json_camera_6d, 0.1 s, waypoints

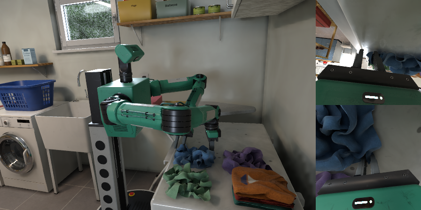R 280 235 1124, 7 96 26, 7 -27 96, 12. L 115 228 1175, -28 84 -46, 90 6 -43, 27. Base. Camera 551, -6 -96 -26
{"right": {"position": [0.280, 0.235, 1.124], "rotation": [-0.995, 0.051, 0.091, 0.074, -0.268, 0.961], "gripper": 0.012}, "left": {"position": [0.115, 0.228, 1.175], "rotation": [0.331, 0.537, 0.776, 0.902, 0.061, -0.427], "gripper": 0.027}, "base": [0.000, 0.000, 0.000]}

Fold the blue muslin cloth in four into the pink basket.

{"right": {"position": [0.280, 0.237, 1.124], "rotation": [-0.995, 0.044, 0.090, 0.074, -0.271, 0.960], "gripper": 0.012}, "left": {"position": [0.116, 0.228, 1.175], "rotation": [0.330, 0.527, 0.783, 0.904, 0.061, -0.422], "gripper": 0.027}, "base": [0.000, 0.000, 0.000]}
